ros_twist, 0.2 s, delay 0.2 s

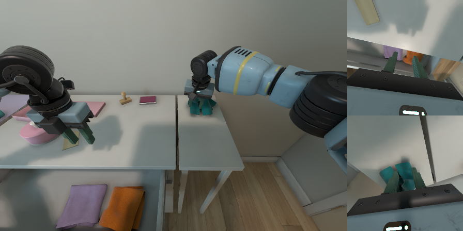R 694 -102 884, 21 0 -98, 22 97 5, 36. L 451 268 942, 1 1 -100, 0 -100 -1, 40. Base. Head 0 42. Camera 220 0 1243, 74 0 -67, 0 -100 0

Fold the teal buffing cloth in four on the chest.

right_twist: {linear: {x: 0.012, y: 0.002, z: -0.073}, angular: {x: 0.00, y: 0.00, z: 0.00}}
right_gripper: {position: 0.036}
left_twist: {linear: {x: 0.000, y: 0.000, z: 0.000}, angular: {x: 0.00, y: 0.00, z: 0.00}}
left_gripper: {position: 0.040}
cmd_vel: {linear: {x: 0.000, y: 0.000}, angular: {z: 0.00}}
head: {pan: 0.00, tilt: 0.00}
